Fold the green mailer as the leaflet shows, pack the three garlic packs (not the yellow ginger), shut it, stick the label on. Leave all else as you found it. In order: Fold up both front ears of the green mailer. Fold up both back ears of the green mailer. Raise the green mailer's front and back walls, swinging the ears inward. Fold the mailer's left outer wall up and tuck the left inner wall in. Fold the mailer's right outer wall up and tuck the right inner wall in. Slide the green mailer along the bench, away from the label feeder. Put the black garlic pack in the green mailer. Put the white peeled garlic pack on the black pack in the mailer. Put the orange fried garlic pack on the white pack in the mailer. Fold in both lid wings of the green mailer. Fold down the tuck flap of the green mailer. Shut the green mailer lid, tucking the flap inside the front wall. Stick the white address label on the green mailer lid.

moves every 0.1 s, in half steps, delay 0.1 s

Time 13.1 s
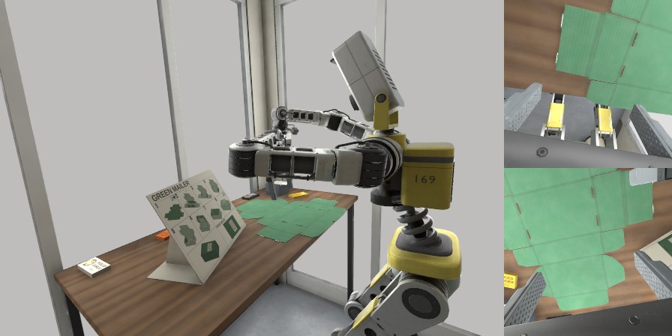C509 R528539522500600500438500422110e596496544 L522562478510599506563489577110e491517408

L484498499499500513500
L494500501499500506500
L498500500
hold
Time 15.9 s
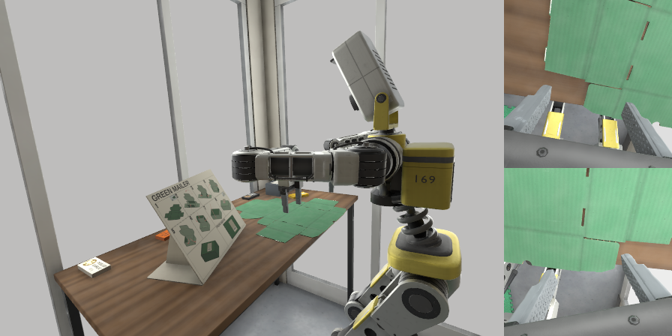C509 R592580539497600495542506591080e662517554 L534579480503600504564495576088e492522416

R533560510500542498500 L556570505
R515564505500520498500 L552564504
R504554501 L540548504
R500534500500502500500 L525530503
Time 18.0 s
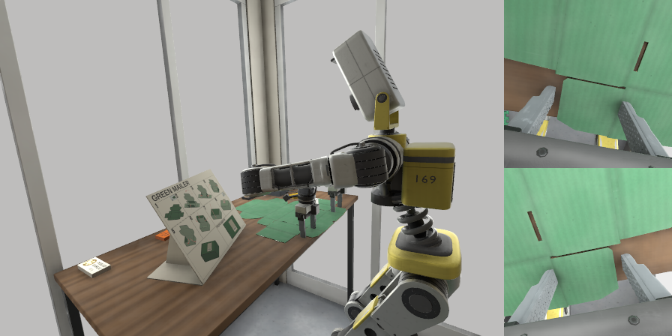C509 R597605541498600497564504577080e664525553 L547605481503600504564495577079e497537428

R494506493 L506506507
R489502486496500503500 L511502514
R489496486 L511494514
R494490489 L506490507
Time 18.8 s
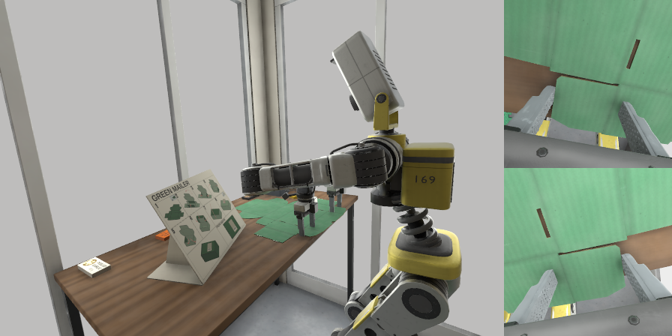C509 R594604537497600497567504574081e663525554 L546604482503600503566496575080e497536428

R483498469498512500500 L465498497502512498500
R487500476498510500500 L475498499502510500500
L488498502
R496498493
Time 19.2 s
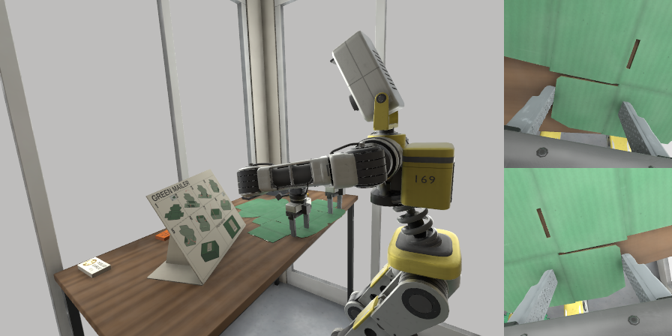C509 R592604532497600497573504569081e658524556 L539604481504600503572495569080e495535423

R497498496
hold
hold
R497494496 L503494504
R495488497 L503488504
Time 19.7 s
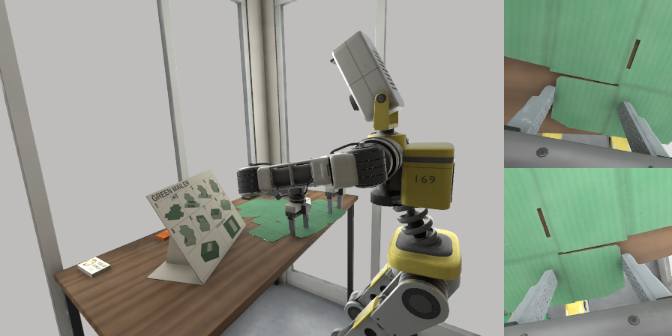C509 R592604532497600497573504569081e657524556 L539604481503600503572496569080e495535423

R495478495 L505478505
R493468493 L507468507
R490464490 L512464510
R490468490496500503500 L513468512503500495500
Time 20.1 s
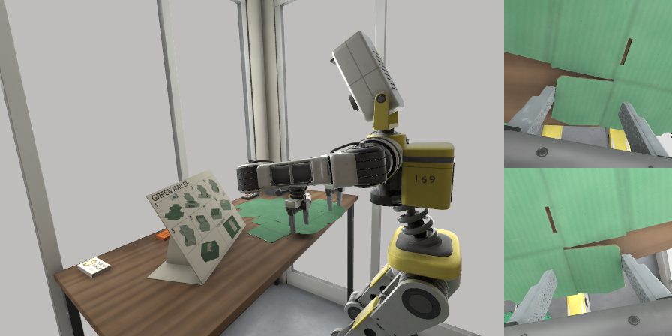C509 R591599531497600497573504569081e658524556 L539599482503600503572496569080e494533423

R500486500488500513500 L500486500512502487500
R513506512478500523500 L487506488522502477500
R517522515475500528500 L485522485527500472500
R510528510475500528500 L490528490527500472500
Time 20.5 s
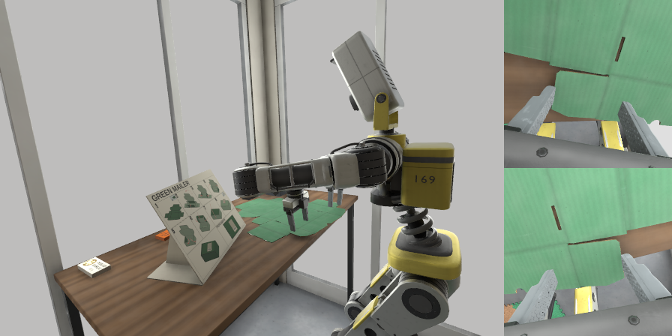C509 R592598532486598486571520567080e666524553 L538598481515598513571480567079e492534416

R500518502480500522500 L500516500520500479500
R493498493485500515500 L507498507515500485500
R490478492490500510500 L510480508510500490500
R490466490493500507500 L510468508509500492500
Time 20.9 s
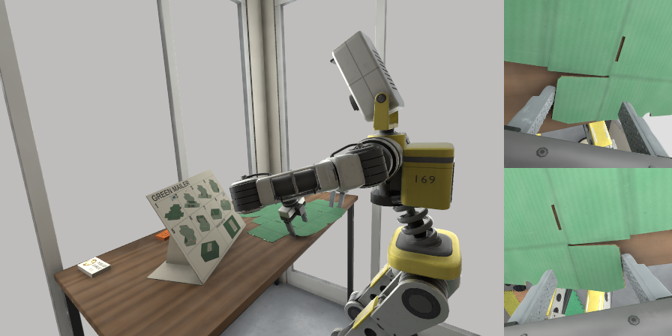C509 R592600532472592473567539563081e676527547 L538600481528592527567461563080e491540403

R482464483495500507500 L518462517507500493500e498484509
R477468476495500505500 L525466523
R467472468495500503500 L533472532504500497500
R464478465496500503495 L538478537503500495496
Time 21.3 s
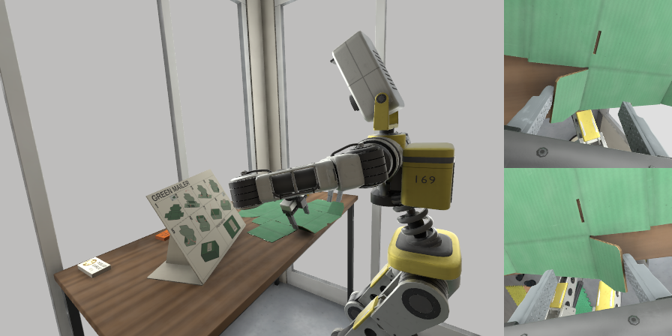C509 R588592528468590470565544562080e676526546 L542592485532590530565456562079e491537404

R465484466497500505500 L536484535503500495500
R467488470497500505493 L533488530504500497493
R469498470495500505500e468492521 L530498528505500495500
R469506470493500506489e467492517 L528506529507500493489
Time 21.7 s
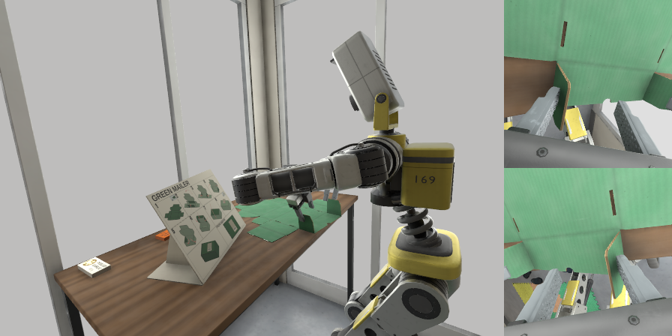C509 R581589521466588468564547561069e670525551 L550589492534588532564453561069e492537413

R474518475491500508500e475498515 L526518525509500492500
R479528480492500510492e481506508 L522528520510500490492
R485534487492500510500e485506507 L515534513509500492500
R490534492493500507500 L510534508507500493500
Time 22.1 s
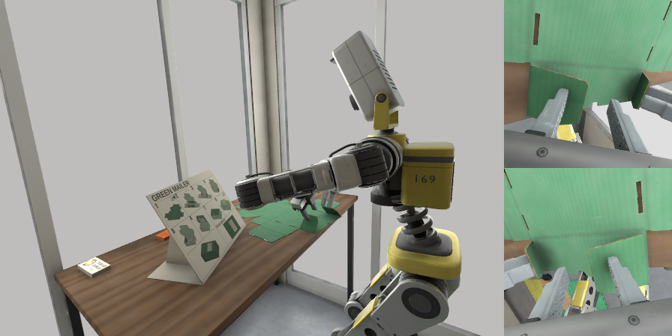C509 R575594516461584463561554558050e664525554 L555594497540584537561445558050e494542416

R493528493495500505500 L507530507
R495522495 L505524505
R497512496 L503512504
hold
